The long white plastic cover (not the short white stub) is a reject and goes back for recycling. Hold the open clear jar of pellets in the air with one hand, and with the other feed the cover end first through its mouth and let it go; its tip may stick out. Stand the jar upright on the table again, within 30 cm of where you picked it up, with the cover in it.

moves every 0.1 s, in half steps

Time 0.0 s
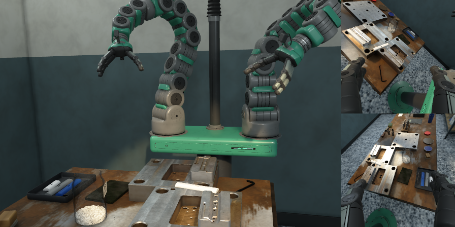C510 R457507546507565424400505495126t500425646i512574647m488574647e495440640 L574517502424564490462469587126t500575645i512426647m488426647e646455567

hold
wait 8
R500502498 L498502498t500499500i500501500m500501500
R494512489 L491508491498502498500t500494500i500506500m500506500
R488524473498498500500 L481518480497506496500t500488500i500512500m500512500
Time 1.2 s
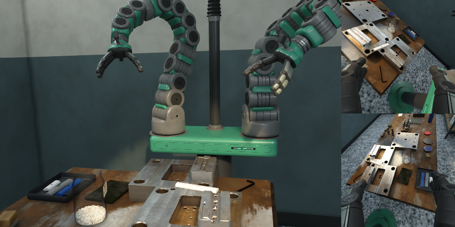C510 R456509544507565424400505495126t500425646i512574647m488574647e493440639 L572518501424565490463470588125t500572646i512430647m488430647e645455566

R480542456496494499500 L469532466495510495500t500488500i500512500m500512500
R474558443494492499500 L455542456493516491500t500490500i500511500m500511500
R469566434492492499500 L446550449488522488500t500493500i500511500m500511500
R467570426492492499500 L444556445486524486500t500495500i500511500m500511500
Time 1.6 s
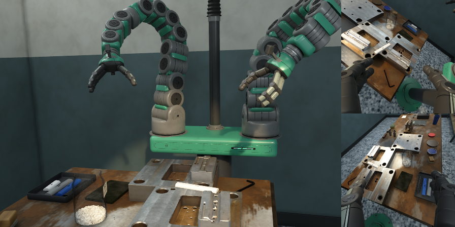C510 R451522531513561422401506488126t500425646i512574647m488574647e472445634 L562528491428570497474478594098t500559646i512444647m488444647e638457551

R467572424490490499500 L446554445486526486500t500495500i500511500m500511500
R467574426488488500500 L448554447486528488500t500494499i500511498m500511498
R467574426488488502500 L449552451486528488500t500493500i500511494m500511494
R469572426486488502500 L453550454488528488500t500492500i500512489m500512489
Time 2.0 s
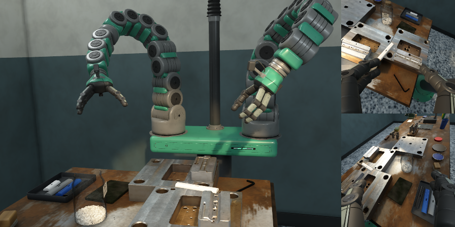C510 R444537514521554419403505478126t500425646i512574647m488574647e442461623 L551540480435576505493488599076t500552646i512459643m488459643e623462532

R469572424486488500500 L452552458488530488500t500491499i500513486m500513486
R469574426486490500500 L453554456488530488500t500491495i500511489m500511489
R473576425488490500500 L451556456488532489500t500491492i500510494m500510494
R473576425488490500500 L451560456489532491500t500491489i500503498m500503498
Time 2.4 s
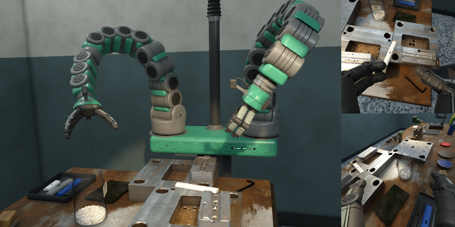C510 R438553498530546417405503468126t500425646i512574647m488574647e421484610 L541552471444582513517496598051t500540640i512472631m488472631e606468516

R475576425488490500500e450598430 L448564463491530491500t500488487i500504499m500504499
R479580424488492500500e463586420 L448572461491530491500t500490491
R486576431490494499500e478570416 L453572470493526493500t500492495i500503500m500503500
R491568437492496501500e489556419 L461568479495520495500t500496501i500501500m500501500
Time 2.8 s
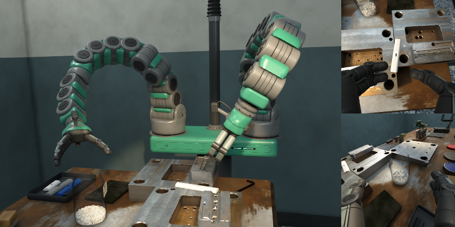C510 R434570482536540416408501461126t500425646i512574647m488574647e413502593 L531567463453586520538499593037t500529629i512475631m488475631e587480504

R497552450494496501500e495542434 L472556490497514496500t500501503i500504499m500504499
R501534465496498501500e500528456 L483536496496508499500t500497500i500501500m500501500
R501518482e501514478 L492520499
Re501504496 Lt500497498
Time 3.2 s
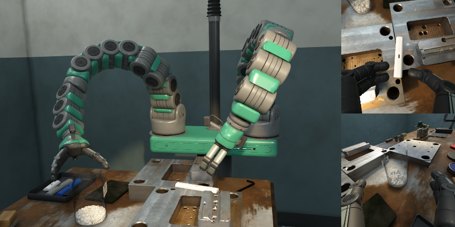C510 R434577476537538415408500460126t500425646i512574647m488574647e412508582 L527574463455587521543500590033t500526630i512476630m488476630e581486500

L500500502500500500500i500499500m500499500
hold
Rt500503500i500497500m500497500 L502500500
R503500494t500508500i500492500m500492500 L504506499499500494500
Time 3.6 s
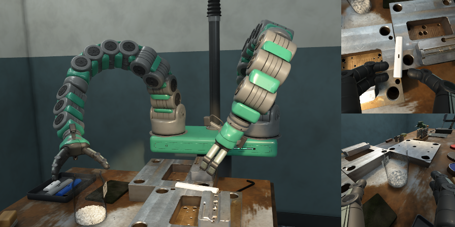C510 R434576476537538415408500460126t500426646i512573647m488573647e412508582 L528574463455587521543500590033t500526630i512476630m488476630e581485500

R508500485t500509501i500495501m500495501 L504512501497500490500
R513502474t500508503i500494502m500494502 L503518504492500485500
R517506465t500499499i500499499m500499499 L503520504489500477500
R520512459t500500499i500498499m500498499e517506451 L500524502486500474500
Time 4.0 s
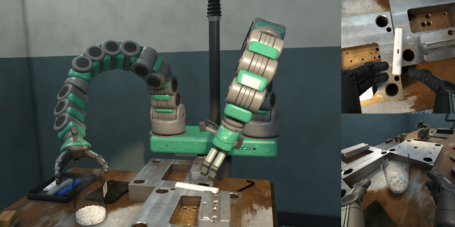C510 R438577469537538415408500460115t500434647i512565648m488565648e414509577 L529579463468593515543500590033t500526629i512476630m488476630e576483502

R520518455i500499499m500499499e519508445 L498524502486500472500
R520520455t500503499i500497499m500497499e519514449 L496522501486500470500
R518518457498500500500t500504501i500497501m500497501 L496524501486500470500
R517514461t500517502i500486502m500486502 L496528503486500470500
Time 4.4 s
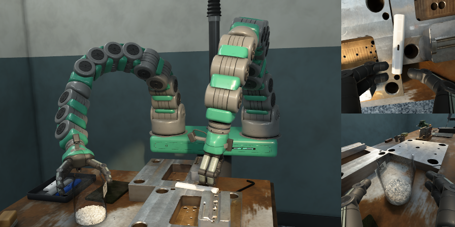C510 R442581459538537415409500459109t500436646i512563647m488563647e419511565 L529585463489599505543500590033t500526630i512476630m488476630e563481506

R516514468t500501500i500499500m500499500 L496528503486500474500
R513512474t500509501i500492501m500492501 L498526502492500483500
R509510481t500493498i500505498m500505498 L500524502
R506508483i500504499m500504499 L500520500
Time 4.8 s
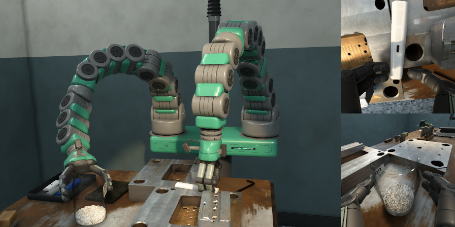C510 R444584454538537415409500459099t500442647i512558648m488558648e422514559 L529590463500600500543500590033t500526630i512476630m488476630e553483509

R504506487 L498514500
R503504494 L500508500
L500506500
hold
Lm500499502
Rt500505500i500498500m500498500 Lt500498501i500502501m500502501
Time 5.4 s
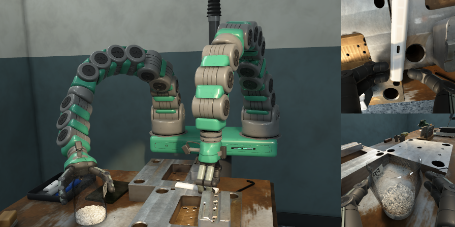C510 R445584453537537415409500460107t500437645i512561647m488561647e423515558 L529591463500600500543500590033t500526629i512476630m488476630e553484508

Rt500511500i500493500m500493500 Lt500495501i500504501m500504501
Rt500513500i500489500m500489500 Li500504501m500504501
Ri500489500m500489500 Li500504501m500504501
Rt500505500i500489500m500489500 Lt500498501i500504501m500504501
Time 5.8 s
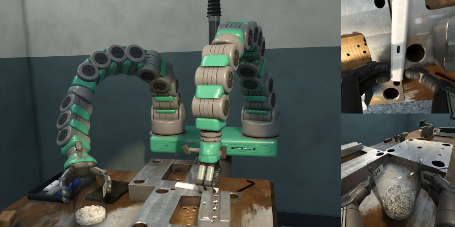C510 R445584453537537415409500460086t500449645i512552647m488552647e423515558 L529591463500600500543500590024t500521629i512480630m488480630e553484508

Rt500491500i500489500m500489500 Lt500498500i500504500m500504500
Rt500494501i500499500m500499500 Lt500498500i500505500m500504500
Rt500503501i500499500m500498500 Lt500497500i500505500m500504500
Rt500519500i500489499m500489499 Lt500502501i500501501m500504501
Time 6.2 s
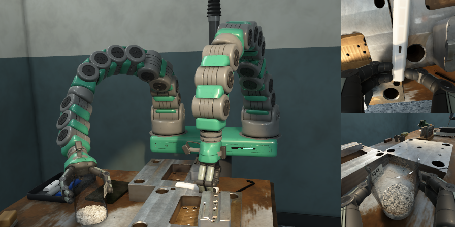C510 R445584453537537415409500460085t500444646i512546647m488546647e423515558 L529591463500600500543500590019t500519629i512483630m488483630e553484508

Rt500522499i500485499m500485499 Lt500500499i500501500m500501500
Lt500496497i500503498m500503498
Rt500518499i500484499m500484499 Lt500491496i500506497m500505497
Lt500491496m500506497
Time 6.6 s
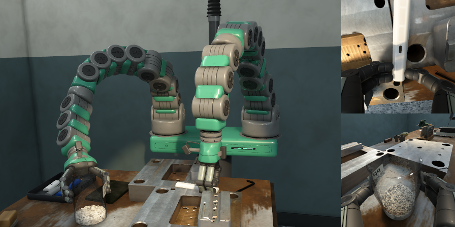C510 R445584453537537415409500460078t500449646i512545647m488545647e423515558 L528591463500600500543500590019t500520629i512484630m488484630e553484508

L500498502t500490496i500507497m500507497
R500498500 L500488500i500508497
R500490500 L498476500m500508497
R502480500 L498466500500502500500
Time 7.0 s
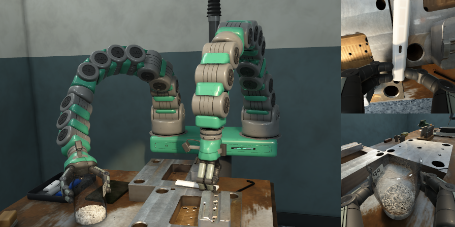C510 R445583453537537415409500460078t500449646i512545647m488545647e423514558 L528588463500600500543500590018t500519629i512484630m488484630e553482509

R504468499 L498450500496508503500
R504458501 L498434498491514507500
R506454501502492502500 L498424498488520512500
R510454501506482503500 L496422501484524514500
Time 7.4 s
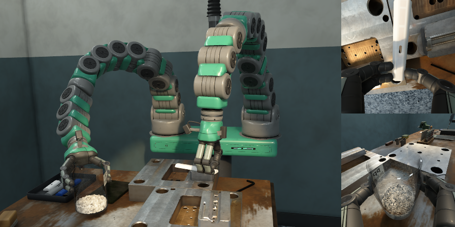C510 R446575453539538416409500458078t500449646i512545647m488545647e424507558 L528575463494600494551508585018t500519630i512484630m488484630e558473515

R512462500508476503500 L496428501482528515500
R512470500508476503500 L494432499480528515500
R514476500508476503500 L494440497478528515500
R514478500506476501500 L492440497478528513500
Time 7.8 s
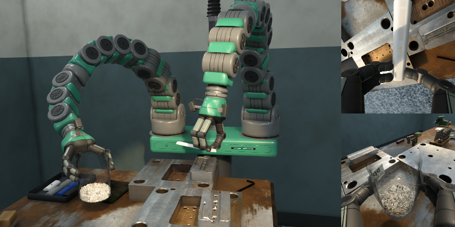C510 R450568453552545427419501442078t500449646i512544647m488545647e426496551 L526560462481596481566527570018t500519630i512484630m488484630e568463523

R514482500506476501500 L489446495477528511500
R518484501508474503500 L490448497475526512500
R516482500508476503500 L487448496475526512500
R516484500506476503500 L487452496475526510500
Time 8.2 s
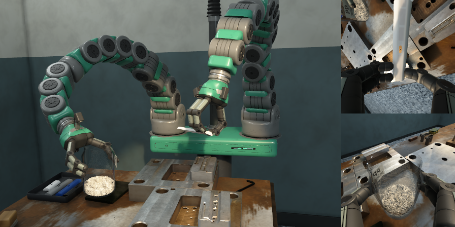C510 R453564454564550441431504428078t500449646i512544647m488545647e428494543 L523548461468590470576543549018t500519630i512484630m488484630e577458530

R518488499506476503500 L485454492473524510500
R520488499508476501500 L483456494471524508500
R520490499508476501500 L479458493471524508500
R520488499506476503500 L477460493471524506500
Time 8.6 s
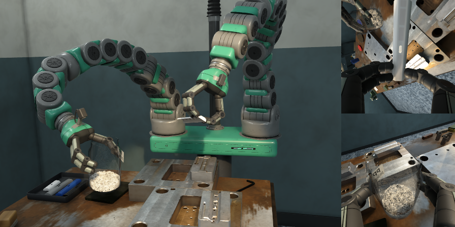C510 R458562454572554457445507417078t500449646i512544647m488545647e429495536 L519538460456580459579556524018t500519630i512484630m488484630e585456534

R522488501506476503500 L474460489469522506500
R525492503508476503500 L472462490469520506500
R524494501508476503500 L468466488468520504500
R526492500508478501500 L466472487468520504500
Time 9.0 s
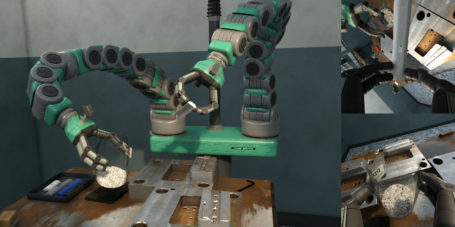C510 R463560455577559474461511409078t500449646i512544647m488545647e431498528 L513529457446567449579561497018t500519630i512484630m488484630e589457536

R526494500506482501500 L464476485466518505500
R526496500504484501500 L459476483464516503500
R520494501504488499500 L457478484464516501500
R514498502504492499500 L455480482464516503500
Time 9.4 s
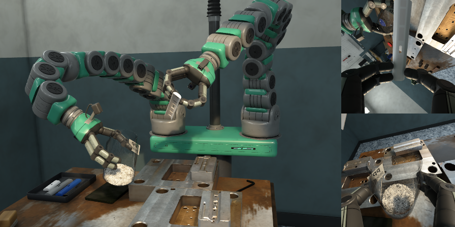C510 R469559455579560486472515405078t500449646i512544647m488545647e433501523 L504523453438552441576558471018t500519630i512484630m488484630e587460534

R508498501 L451480481464514503500
R504498499500498500500 L449482481464512501500
R500500500 L447482479464510501500
L442484476462510501500
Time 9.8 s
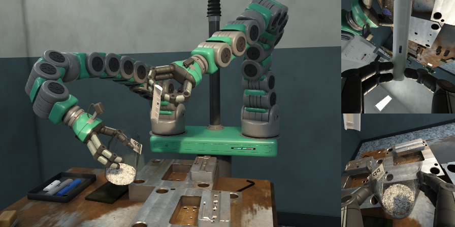C510 R470559456579561488474515405078t500449646i512544647m488545647e433502522 L494519449432537436572549452018t500519630i512484630m488484630e581464531

L436490475464508501500
L436496475468506500500
L445500479474504500500
L459506483482502501500
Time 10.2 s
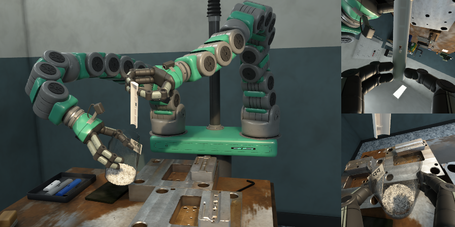C510 R470559456579560488474515405078t500449646i512544647m488545647e433502522 L480516444429521433569535437018t500519630i512484630m488484630e566469528

L479504491490502501500
hold
hold
hold
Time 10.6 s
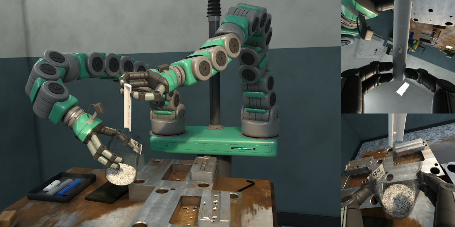C510 R470559456579560488474515405078t500449646i512544647m488545647e433502522 L476517442428517433568531434018t500519630i512484630m488484630e563471527

L499514504
L497528508
L494542515
L495550519
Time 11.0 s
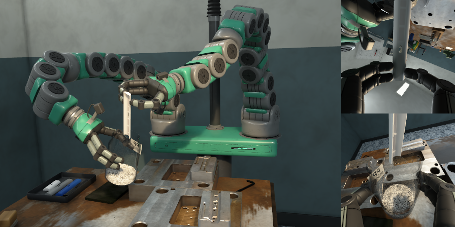C510 R470559456579560488474515405078t500449646i512544647m488545647e433502522 L475524445428517433568531434018t500519630i512484630m488484630e560473527

L495558519
L494554517
L494550517
L494546517
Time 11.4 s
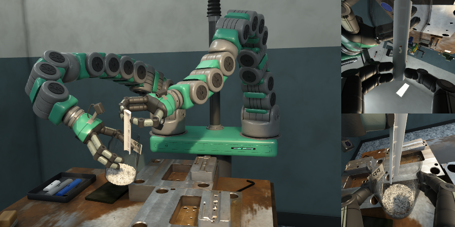C510 R470559456579560488474515405078t500449646i512544647m488545647e433502522 L474535448428517433569531434018t500519630i512484630m488484630e555478527

L496536515
L497526510
hold
L500500500
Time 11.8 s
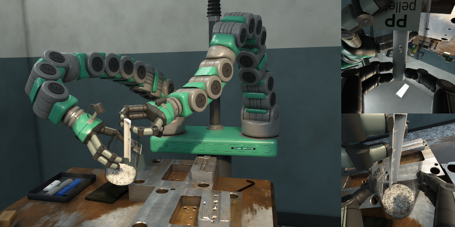C510 R470559456579560488474515405078t500449646i512544647m488545647e433502522 L473540450428517433569531434018t500519630i512484630m488484630e553481527

hold
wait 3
Lt500495497i500504498m500504498
Lt500501500i500501500m500501500
Li500499500m500499500
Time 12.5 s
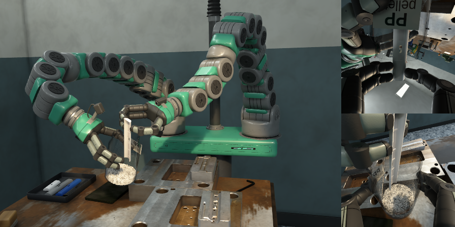C510 R470559456579560488474515405078t500449646i512544647m488545647e433502522 L474540450428517433568531434019t500520630i512484630m488484630e553481527

Lt500502500i500498500m500498500
Lt500503500i500497500m500497500
Lt500507500i500492500m500492500
Li500492500m500492500
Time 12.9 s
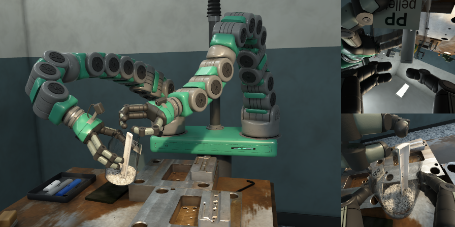C510 R470559456579560488474515405078t500449646i512544647m488545647e433502522 L473540450428517433568531434028t500524630i512479630m488479630e553481527

Lt500504500
Lt500501500
hold
hold
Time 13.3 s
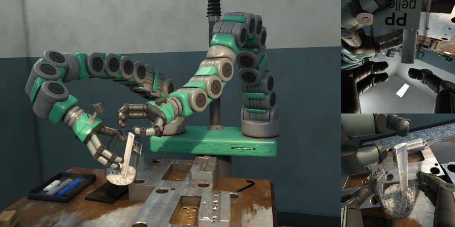C510 R470559456579560488474515405078t500449646i512544647m488545647e433502522 L474540450428517433568531434035t500526630i512475630m488475630e553481527

hold
L502494502
L508482503e517488504
R494500499500502500500 L519466505504500497500e532470512
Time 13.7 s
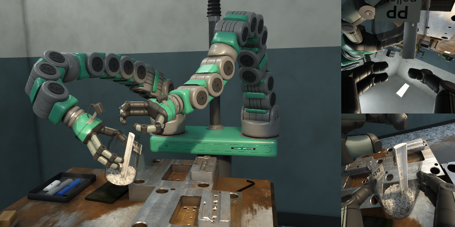C510 R470559456579560488474515405078t500449646i512544647m488545647e433502522 L475537451428517433569531434035t500526630i512475630m488475630e554480528

R482502499498508498500 L527452508511500490500e543448522
R469502498494516499500 L532448510516500484500e552436525
R461502497492524497500 L532446510521500479500
R459504498490530497500 L532452510525500476500
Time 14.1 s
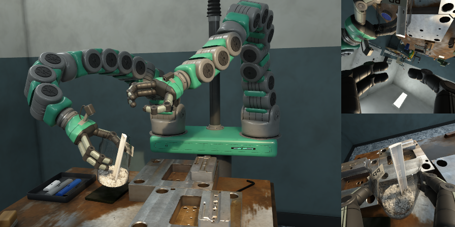C510 R463560455578558474461512409078t500449646i512544647m488545647e430499527 L482526453431534436572531438035t500526630i512475630m488475630e565467533

R459506498490532497500 L533456507525500474500
R462510499490534497500 L535456507525500476500
R462508501490534497500 L536462509523498479500
R466510501490534497500 L532468510520498481500
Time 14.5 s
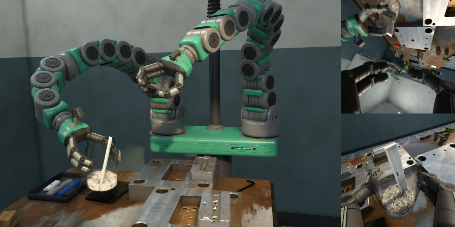C510 R454562454569553451439506421078t500449646i512544647m488545647e427495537 L490518455438555444577529443035t500526630i512475630m488475630e577460534

R465512499487534496500 L525472507512500486500
R469514498487534496500 L515482506507500491500
R469520498490536497500 L506490501
R474526500490536497500
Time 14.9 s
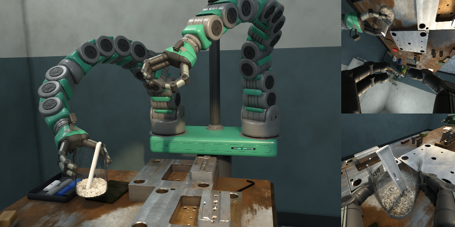C510 R447566453555545429421501439078t500449646i512544647m488545647e425495548 L493515456441561446579527444035t500526630i512475630m488475630e579457535

R484534500490534497500e494528541
R492546501490532497500e495544537
R498558502492528497500
R503560504496518499500
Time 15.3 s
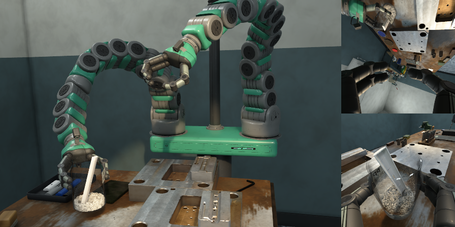C510 R445576453539537416409500458078t500449646i512544647m488545647e423505557 L493515456441561446579527445035t500526630i512475630m488475630e579457535

R502552502
R500540500500502500500
R500528500
R500516500
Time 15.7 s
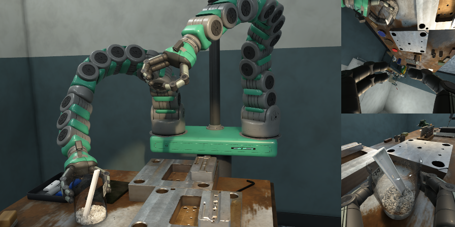C510 R445584453537537415409500460078t500449646i512544647m488545647e423514557 L493515456441561446579527445035t500526630i512475630m488475630e578457535

hold
hold
hold
Rt500514499i500489499m500488499
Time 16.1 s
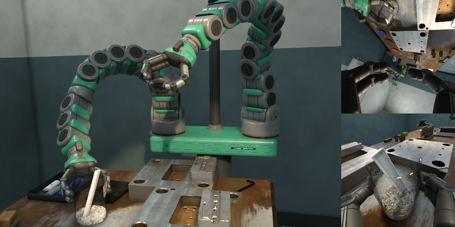C510 R445584453537537415408500460078t500449646i512544647m488545647e423514557 L493515456441561446579527445035t500526630i512475630m488475630e578457535

Rt500505500i500496500m500496500
Rt500499500i500501500m500501500
Rt500499500i500502500m500502500
Rt500499500i500502500m500502500
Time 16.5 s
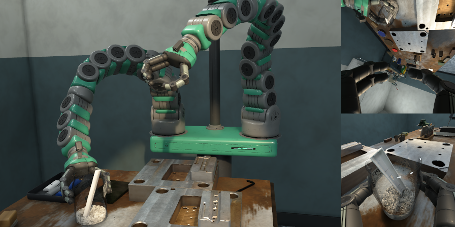C510 R445585453537537415408500460082t500447646i512546647m488546647e423514557 L493515456441561446579527445035t500526630i512475630m488475630e578457535

Rt500498500i500503500m500503500
Rt500495500i500507500m500507500
Rt500490500i500512500m500512500
Rt500488500i500516500m500516500
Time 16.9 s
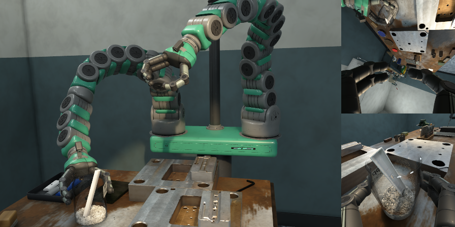C510 R445585453537537415408500460093t500442646i512552647m488552647e423515557 L493515456441561446579527445035t500526630i512475630m488475630e578457535

hold
hold
hold
Rt500501500
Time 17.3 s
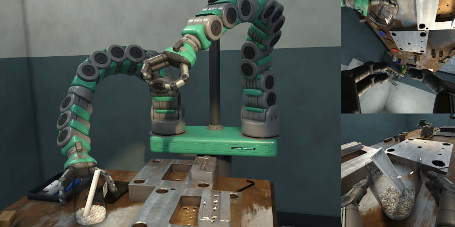C510 R445585453537537415408500460114t500433646i512564647m488564647e423515557 L493515456441561446579527445035t500526630i512475630m488475630e578457535

hold
hold
R495494509
R491488521
R485482534
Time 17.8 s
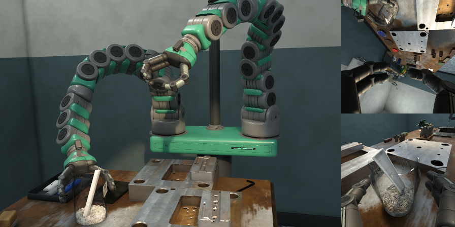C510 R444584454537537415408500460113t500434646i512564647m488564647e422513560 L493515456441561446579527445035t500526630i512475630m488475630e578457535

R480474543
R479460551504500501500
R477446556508498503500
R475440554519498507500
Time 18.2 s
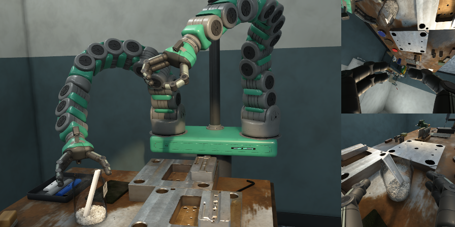C510 R439575466536540416408500460113t500434646i512564647m488564647e418504571 L493515456441561446579527445035t500526630i512475630m488475630e578457535

R476442548528498512500e528382514
R481440541530498514500e545384504
R485446534528500512500e553394491
R488456528519500507500e549418489
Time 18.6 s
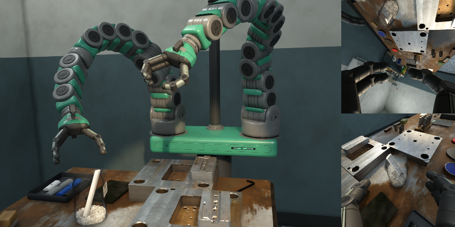C510 R435563475532559426408499460113t500434646i512564647m488564647e426480573 L493515456441561446579527445035t500526630i512475630m488475630e578457535

R493468519513500504500e535448493
R497484508
hold
hold
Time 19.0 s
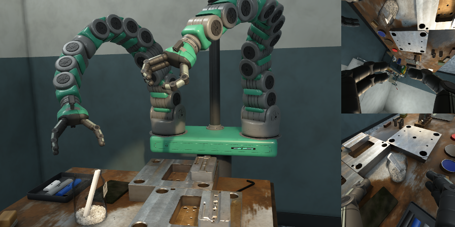C510 R434558478531564430408500460113t500434646i512564647m488564647e431473572 L493515456441561446579527445035t500526630i512475630m488475630e578457535

hold
hold
hold
hold
hold
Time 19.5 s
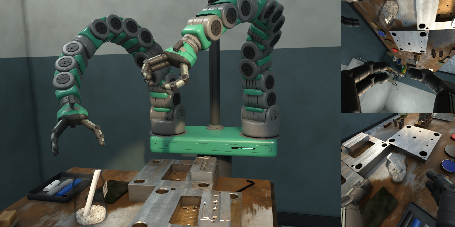C510 R434558478531564430408500460113t500434646i512564647m488564647e431473572 L493515456441561446579527445035t500526630i512475630m488475630e578457535

hold
hold
hold
hold
